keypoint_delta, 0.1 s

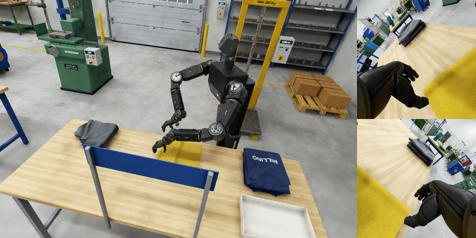R -13 1045 1268, 5 100 -1, -98 5 20, 51, tips 13 7 105, 17 71 105, 3 71 105, -11 71 102, -23 72 92. L -60 1044 1044, 5 100 -1, 98 -5 -21, 51, tips 13 -8 104, 18 -71 105, 3 -71 105, -11 -71 102, -23 -72 92. Base. Camera 1155, 4 58 81, 100 -7 0

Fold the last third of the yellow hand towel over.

R492516503498500500510502497t500502500i500496500m500496500r500496500l500497500 L490516501496500499510501496t500496500i500503500m500502500r500504500l500503500 B500500500
